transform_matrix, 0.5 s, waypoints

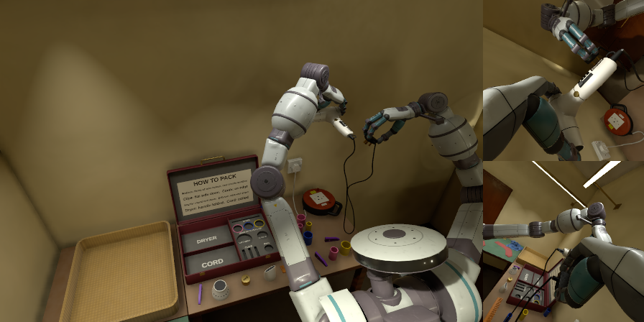R 616 -248 621, 11 49 -86, 17 85 51, 41, tips 21 29 153, 31 89 155, 6 92 154. L 782 -100 675, 43 1 -90, 0 100 1, 119, tips 22 11 151, 31 -138 149, 6 -136 152. Base. Camera -261 557 1249, 80 -21 -57, -27 -96 -3
right matrix: -0.980 0.165 0.108 0.616 0.197 0.846 0.495 -0.248 -0.010 0.506 -0.862 0.621; gripper: 0.041; thumb: 0.021 0.029 0.153; index: 0.031 0.089 0.155; middle: 0.006 0.092 0.154
left matrix: -0.904 0.002 0.427 0.782 0.007 1.000 0.009 -0.100 -0.427 0.011 -0.904 0.675; gripper: 0.119; thumb: 0.022 0.011 0.151; index: 0.031 -0.138 0.149; middle: 0.006 -0.136 0.152
base: 0.000 0.000 0.000

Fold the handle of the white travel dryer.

right matrix: -0.980 0.154 0.128 0.616 0.197 0.858 0.475 -0.222 -0.036 0.491 -0.871 0.620; gripper: 0.026; thumb: 0.026 0.073 0.136; index: 0.029 0.059 0.145; middle: 0.006 0.077 0.150
left matrix: -0.906 0.002 0.423 0.781 0.006 1.000 0.007 -0.100 -0.423 0.009 -0.906 0.676; gripper: 0.113; thumb: 0.020 -0.023 0.153; index: 0.028 -0.100 0.156; middle: 0.007 -0.112 0.154
